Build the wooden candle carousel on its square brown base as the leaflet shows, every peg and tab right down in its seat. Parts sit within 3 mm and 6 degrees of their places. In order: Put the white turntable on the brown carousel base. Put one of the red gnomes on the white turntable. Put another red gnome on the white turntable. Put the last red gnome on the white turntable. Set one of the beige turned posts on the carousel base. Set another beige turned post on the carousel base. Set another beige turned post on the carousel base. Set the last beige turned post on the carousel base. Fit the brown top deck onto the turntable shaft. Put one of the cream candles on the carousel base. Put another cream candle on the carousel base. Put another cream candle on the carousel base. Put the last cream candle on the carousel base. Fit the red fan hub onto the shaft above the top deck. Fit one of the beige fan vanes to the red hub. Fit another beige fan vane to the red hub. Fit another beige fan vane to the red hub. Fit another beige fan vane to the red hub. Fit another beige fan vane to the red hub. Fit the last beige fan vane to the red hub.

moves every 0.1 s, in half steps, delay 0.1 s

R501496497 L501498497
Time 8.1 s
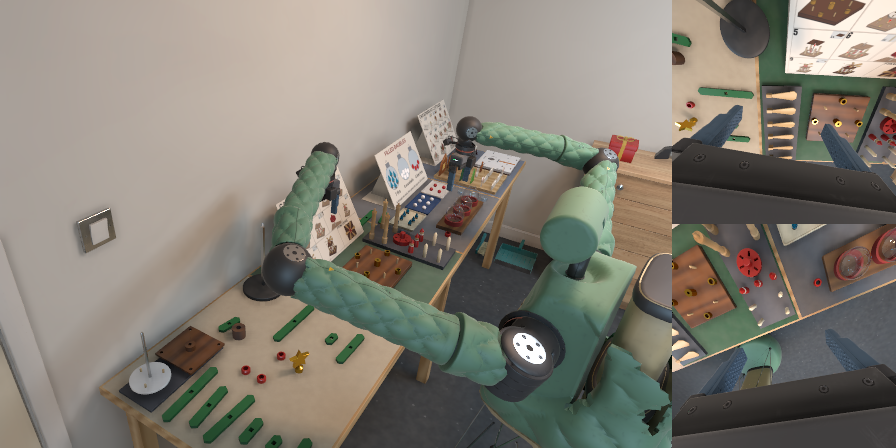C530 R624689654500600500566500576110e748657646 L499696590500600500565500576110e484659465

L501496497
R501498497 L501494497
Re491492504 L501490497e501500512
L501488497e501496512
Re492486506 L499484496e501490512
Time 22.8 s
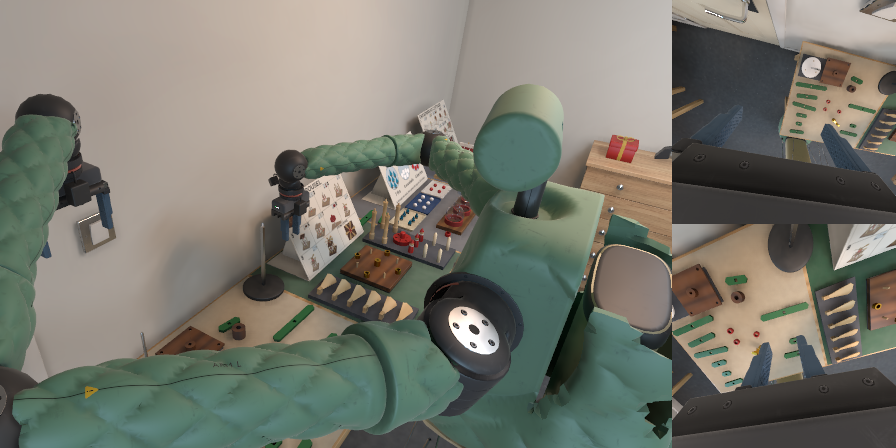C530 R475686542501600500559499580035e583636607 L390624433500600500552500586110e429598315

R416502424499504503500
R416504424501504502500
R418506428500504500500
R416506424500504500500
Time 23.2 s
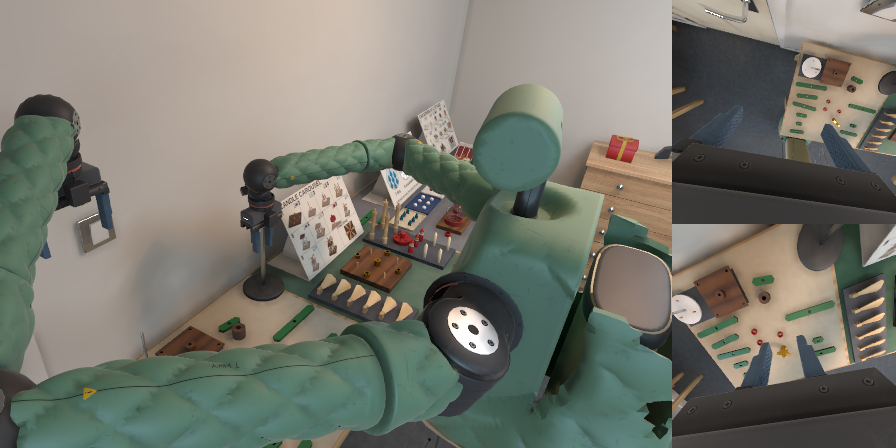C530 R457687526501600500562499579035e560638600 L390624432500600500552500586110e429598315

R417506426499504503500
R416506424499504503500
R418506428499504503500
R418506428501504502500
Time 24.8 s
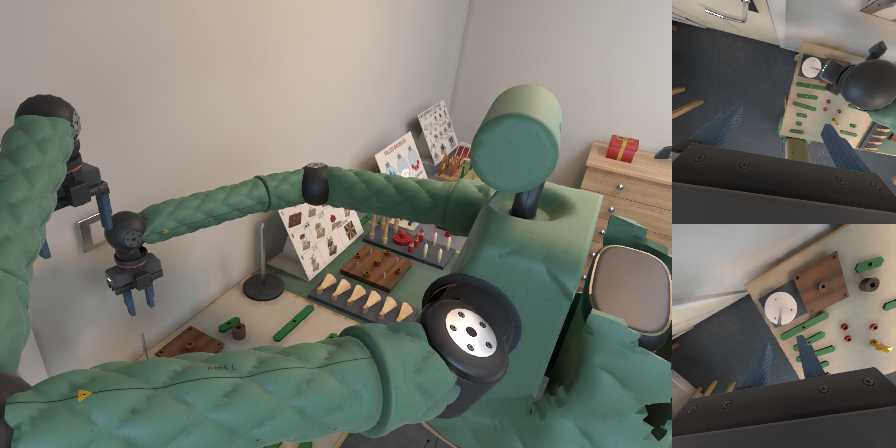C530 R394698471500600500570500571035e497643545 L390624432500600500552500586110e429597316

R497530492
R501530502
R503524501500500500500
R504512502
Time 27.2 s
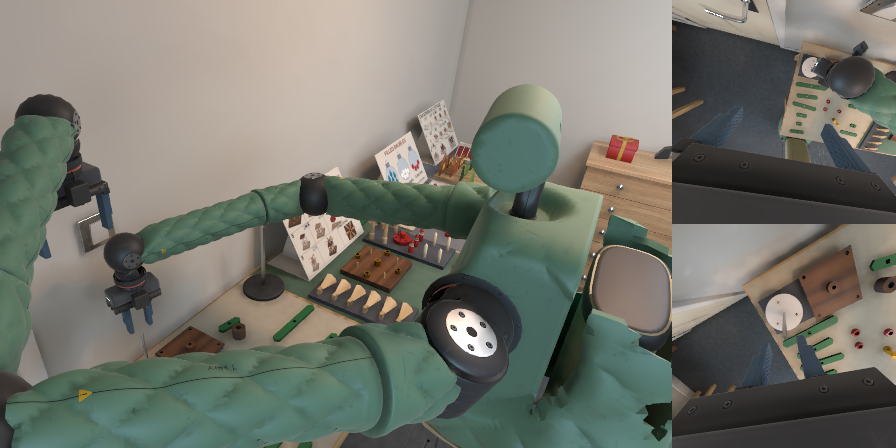C530 R392712471500600500570500571035e497649542 L390624432500600500552500586110e429597316

R504544502
R503540501
R503534501
R504526499
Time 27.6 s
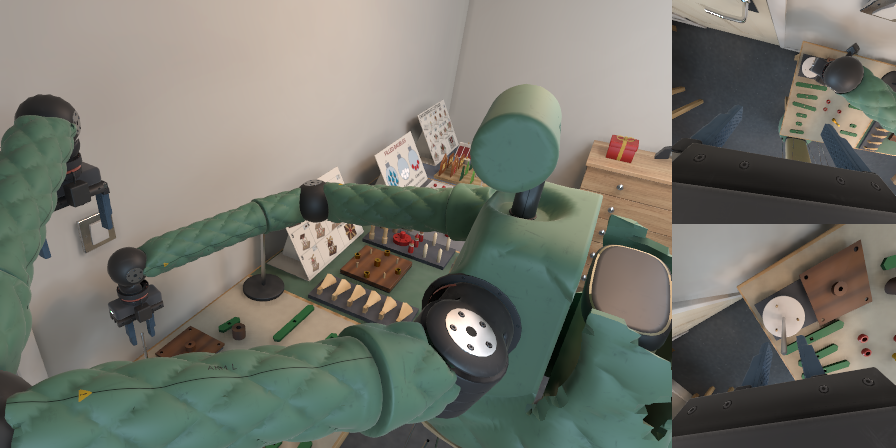C530 R392722471500600500570500571035e498654541 L390624432500600500552500586110e429597316

R503520501
R503510501
hold
hold
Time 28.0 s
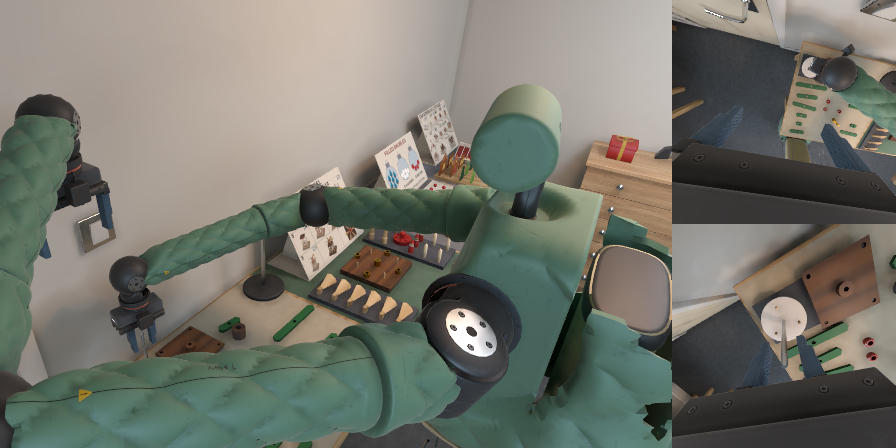C530 R392727471500600500570500571035e498656541 L390624432500600500552500586110e429597316

R503496501500500500464
hold
hold
hold
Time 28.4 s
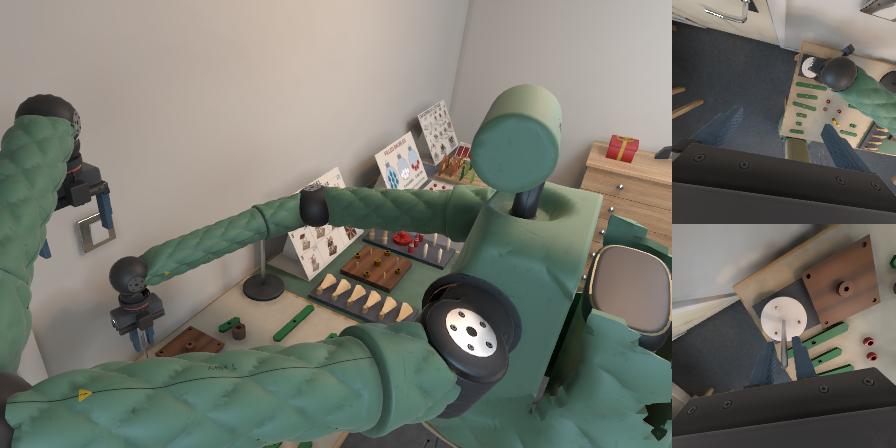C530 R392727471500600500570500571012e498656541 L390624432500600500552500586110e429597316

hold
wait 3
R504488502
R504480502
R503476501
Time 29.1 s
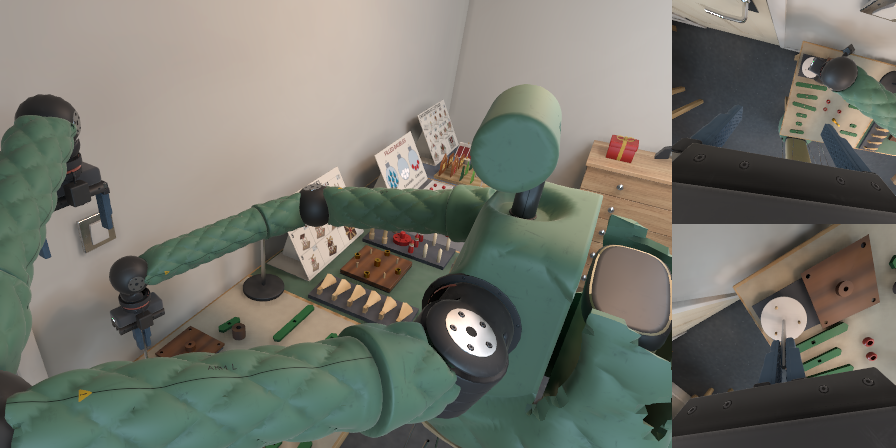C530 R392726471500600500570500571007e498656541 L390624432500600500552500586110e429597316

R503474501
R503466501
R504456502
R509444506
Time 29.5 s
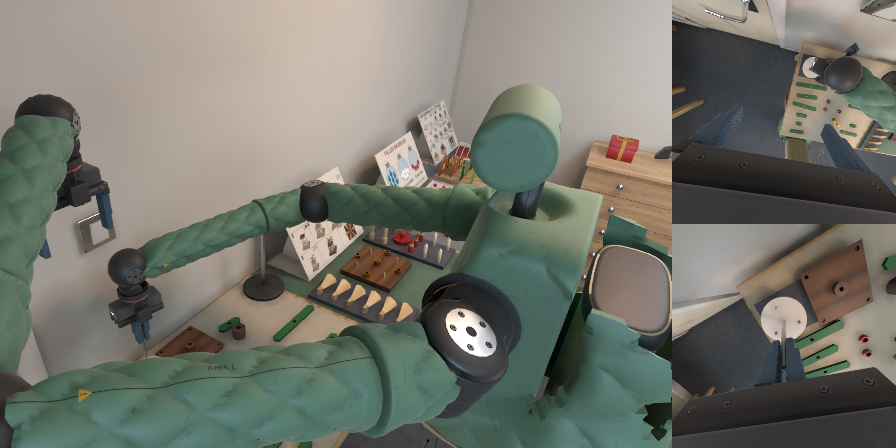C530 R392720471500600500570500571007e498654542 L390624432500600500552500586110e429597316

R518432512500502500500
R539428532500508500500
R561436553500514500500
R575448570500516500500e549496571
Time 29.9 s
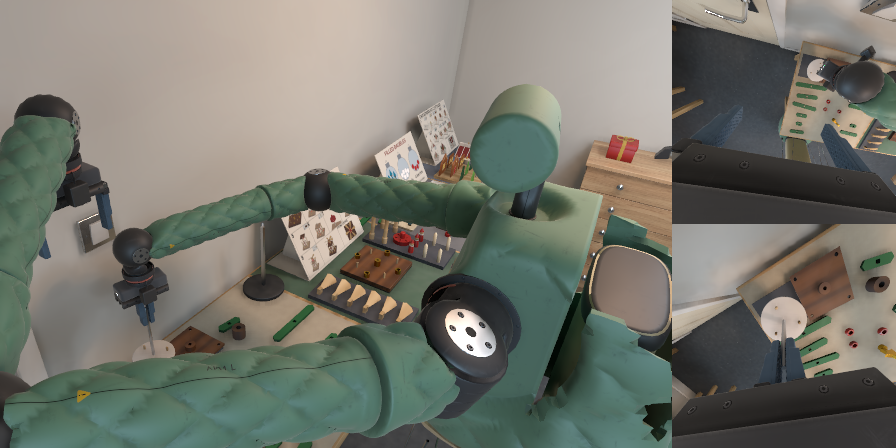C530 R397708476500600501573499569007e500648547 L390624432500600500552500586110e429597316

R584456576500518500500
R587468576499518498500
R585472577499518498500
R585476577500516500500
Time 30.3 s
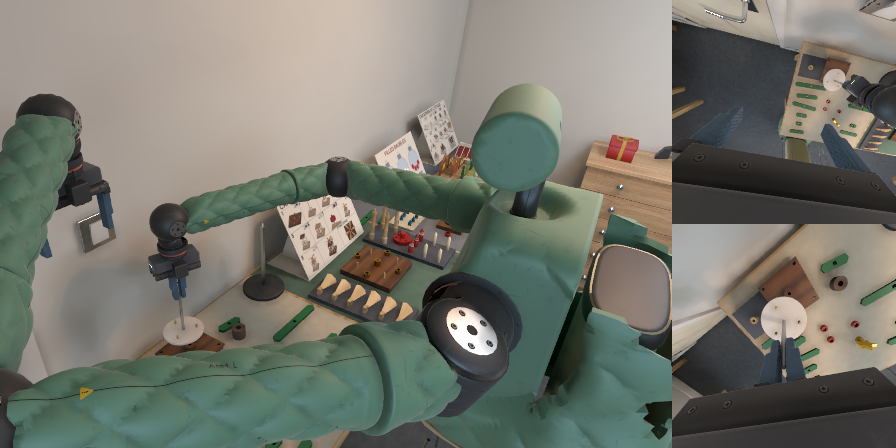C530 R414700491500600500581500559007e513645565 L390624433500600500552500586110e429597316

R589480579500518500500
R591484578499518498500
R588486578501516497500
R589486579502516499500
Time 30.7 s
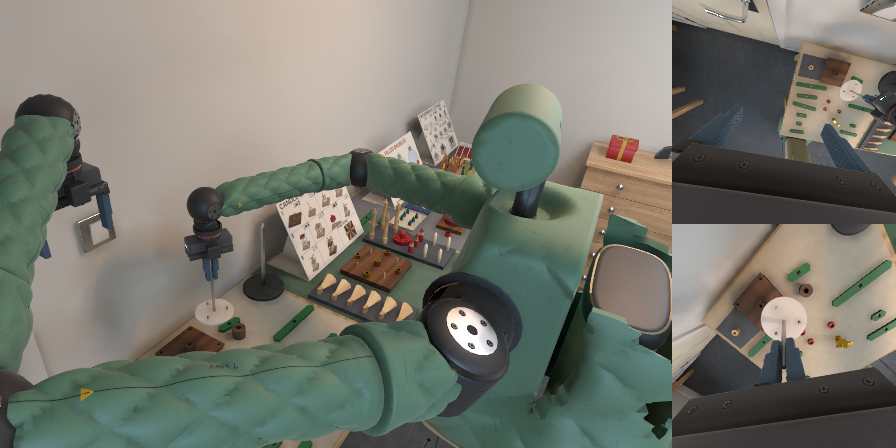C530 R431697507500600500587500549007e530644581 L390624432500600500552500586110e429597315

R588488578500516500500
R588490578499516498500
R590492581499516498500
R589492579500516500500
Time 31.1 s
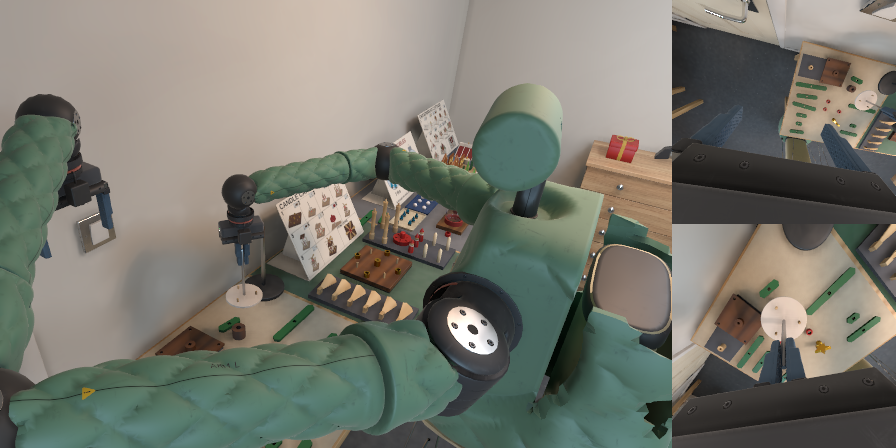C530 R449695523500600500592500539007e550643594 L390624432500600500552500586110e429598315

R588494578500516500500
R588496578502516499500
R589496579502516499500
R589496579500516500500
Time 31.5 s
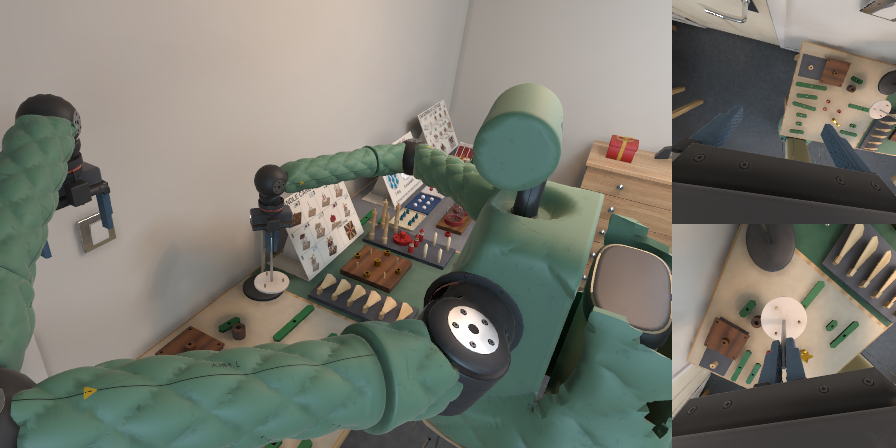C530 R469694541500600501596500527007e578642605 L390624432500600500552500586110e429598315

R590496581499516498500
R589498579499516498500e603488519
R587498576500516500500e602484514
R586498579500516500500
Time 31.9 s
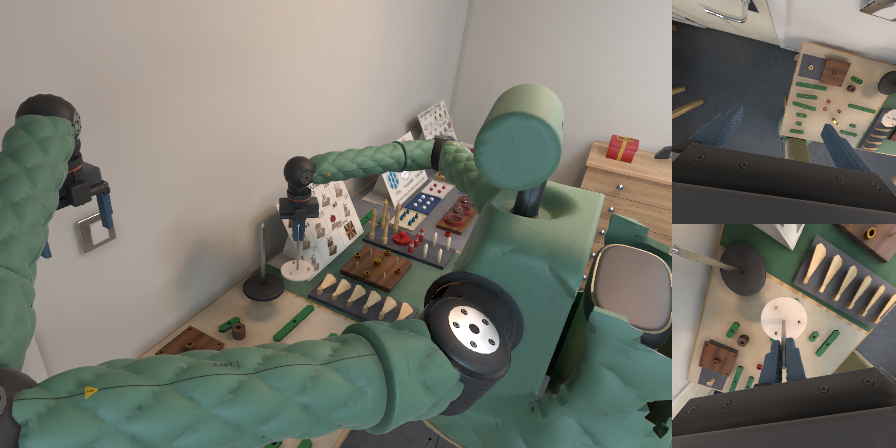C530 R484694555501600500599499517007e596641609 L390624433500600500552500586110e429598315

R589498579500516500500
R589502579500516500500
R588502578502516499500
R587502576502516499500
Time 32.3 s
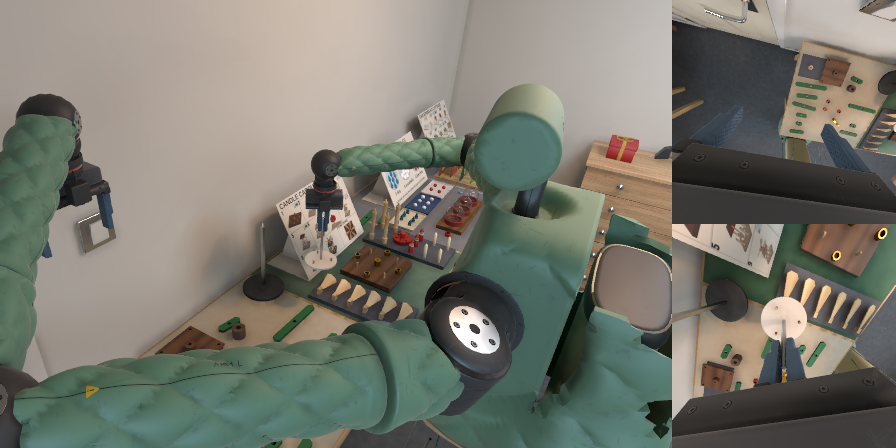C530 R505695574500600500600500504007e626637610 L390624433500600500552500586110e429598315

R585502577500516500500
R585504577500516500500
R587504576500516500500
R588506578502516499500
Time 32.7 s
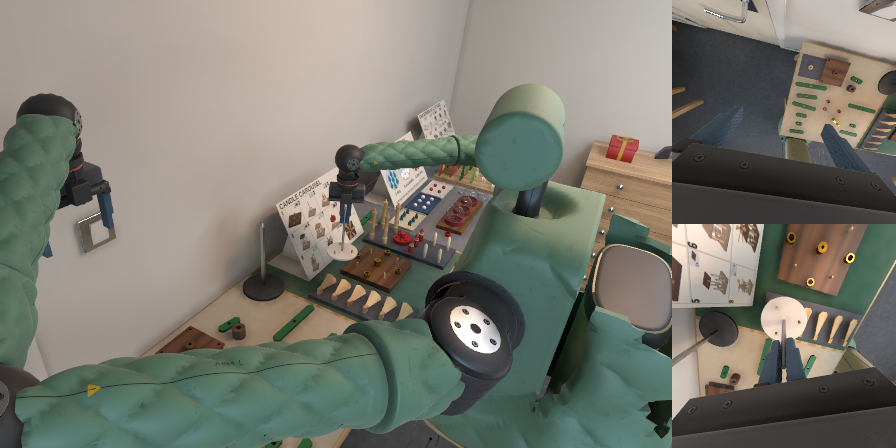C530 R520696588500600500600500494007e643634607 L390624433500600500552500586110e429598315

R586506575502516499500
R582508572500516500500
R579508569500516500500
R572510562500514500500
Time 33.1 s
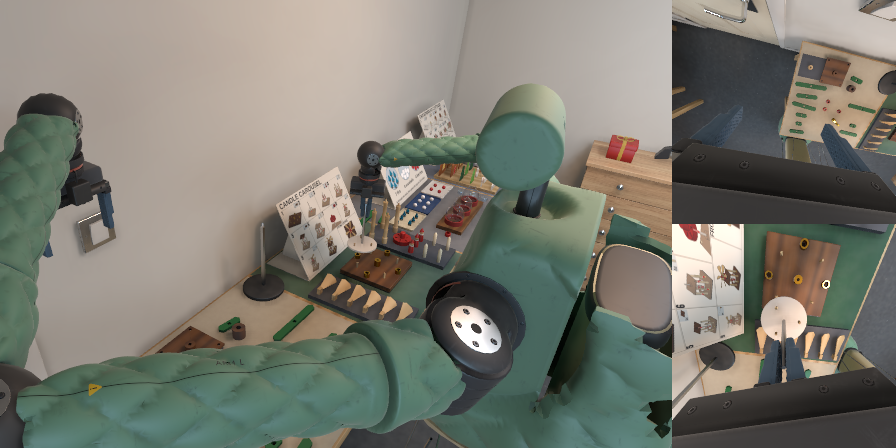C530 R538698604500600500598500482007e662630602 L390624433500600500552500586110e429598316

R564508553502512499500
R551508545502510499500
R543510538502508499500
R533514526500506500500
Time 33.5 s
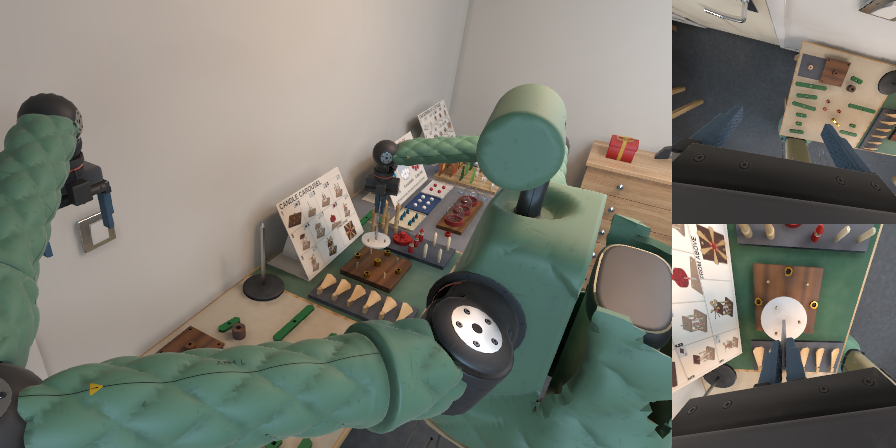C530 R550701615501600500597499474007e673627597 L390624433500600500552500586110e429598316

R524520517500502500500
R513528508
R506534501
R501530497
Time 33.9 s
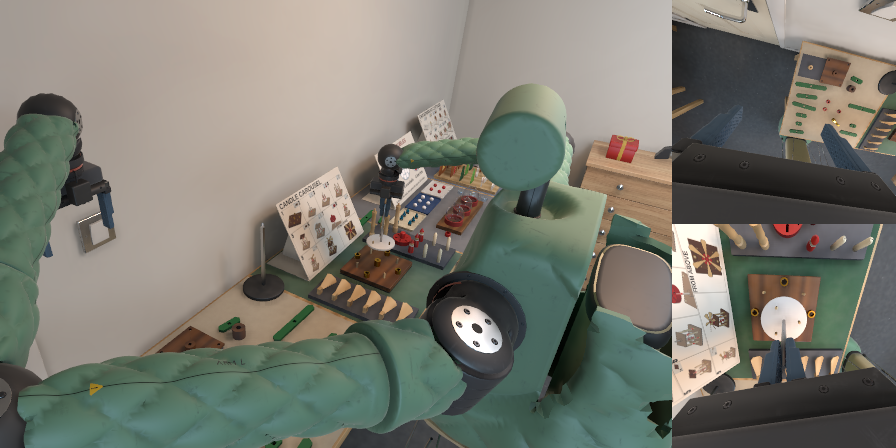C530 R554707619501600500596499473007e676626595 L390624433500600500552500586110e429598316

R499522496
R501510497
hold
hold
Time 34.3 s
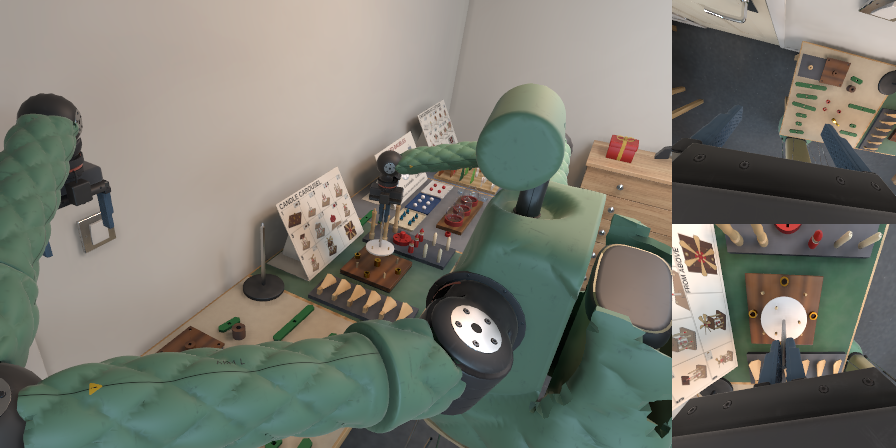C530 R554711619501600500596499473007e675627596 L390624433500600500552500586110e429598316

hold
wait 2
R497496495
hold
hold
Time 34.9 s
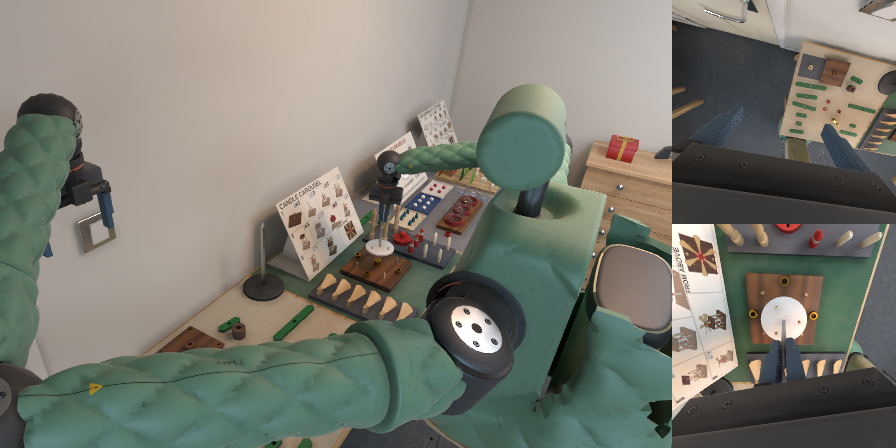C530 R553711618501600500596499473007e675627596 L390624433500600500552500586110e429598316

hold
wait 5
R499508496
R499520496
R499522496
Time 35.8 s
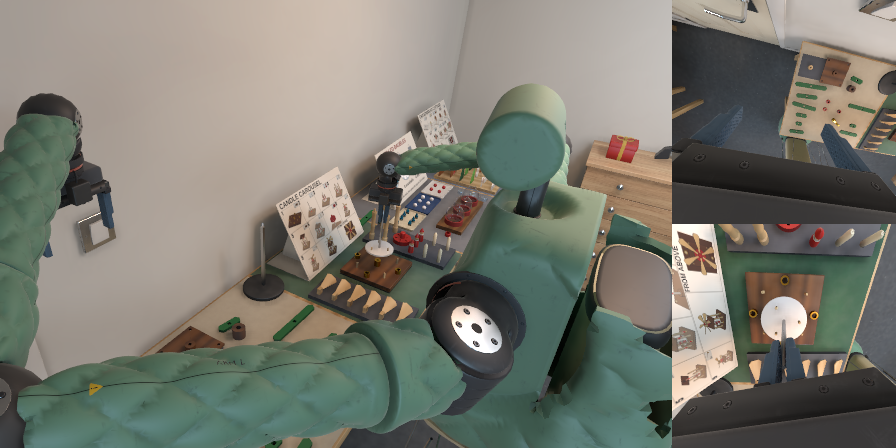C530 R553713618501600500596499473007e674627596 L390624433500600500552500586110e429598316

R501518497
R501514497
R501512497
R502510496
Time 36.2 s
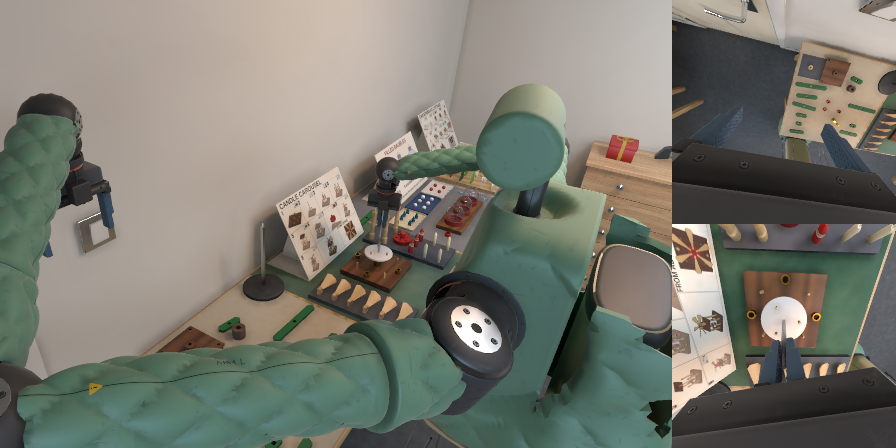C530 R553717618501600500596499473007e673628597 L390624433500600500552500586110e429598316

R502512496
R501514497
R501514497
R501514497
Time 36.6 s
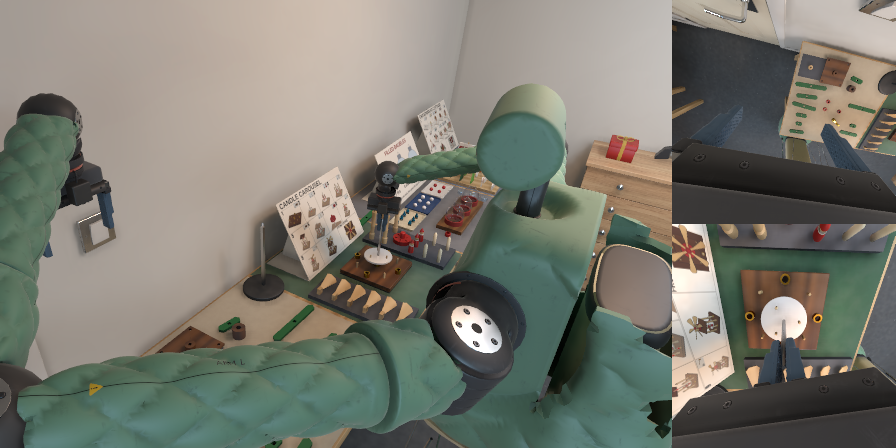C530 R553721618501600500596499473007e673629597 L390624433500600500552500586110e429598316

R501514497
R501508497
hold
hold
R501500497500500500521
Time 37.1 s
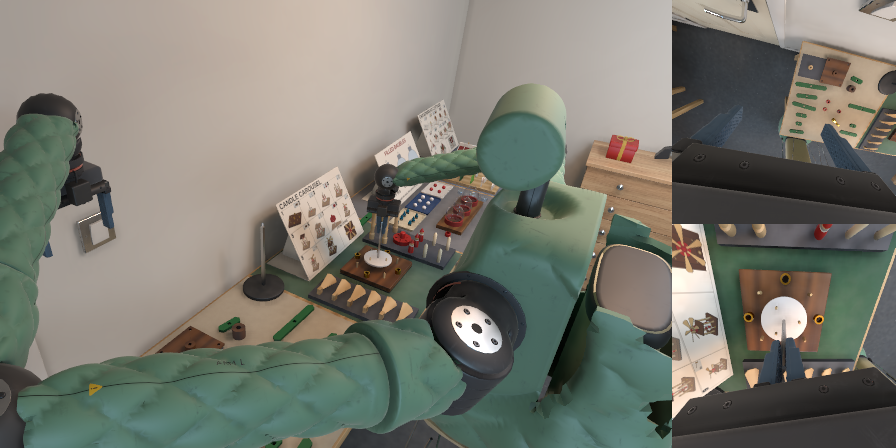C530 R553723618501600500596499473007e672629597 L390624433500600500552500586110e429598316

hold
hold
hold
hold
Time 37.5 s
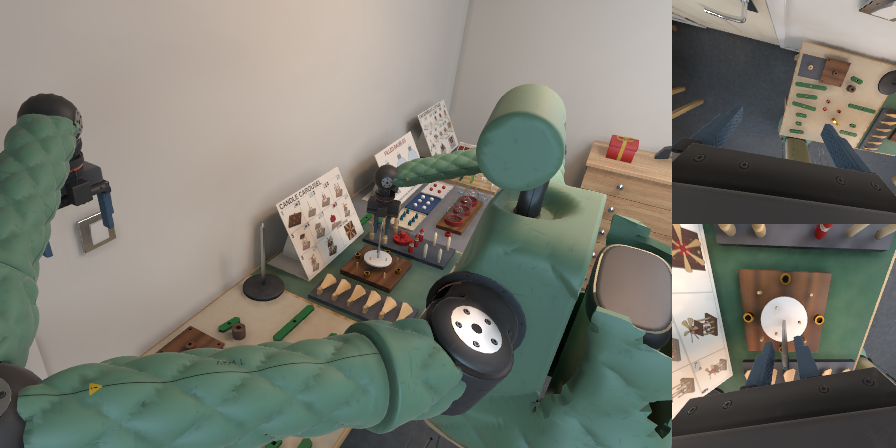C530 R553724618501600500596499473028e672630597 L390624433500600500552500586110e429598316

hold
hold
R501478497
R502458499
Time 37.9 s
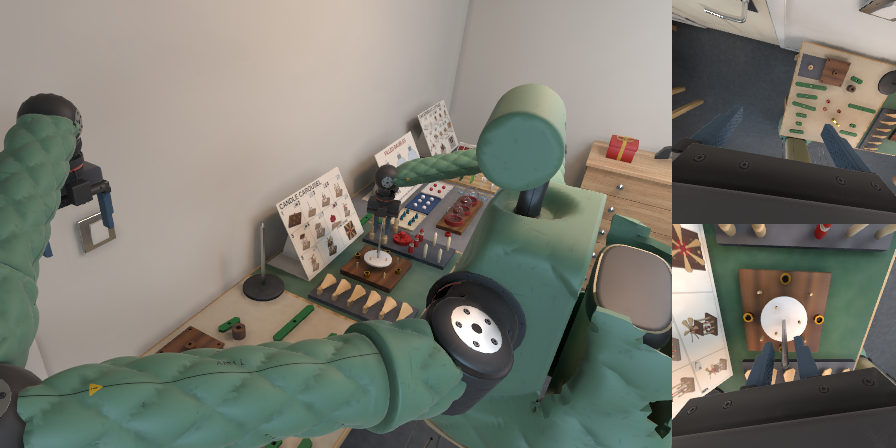C530 R553724618501600500596499473028e672629597 L390624433500600500552500586110e429598316

R502444499
R502442496
R501442497
R502450499500500500506
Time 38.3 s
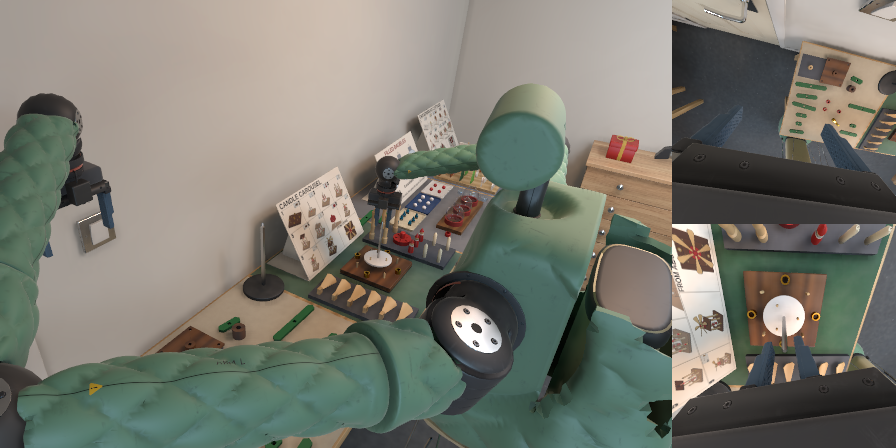C530 R553714618501600500596499473028e674628596 L390624433500600500552500586110e429598316

R508464504498500501500
R518476512
R530490518496500501500
R540500526494500502500
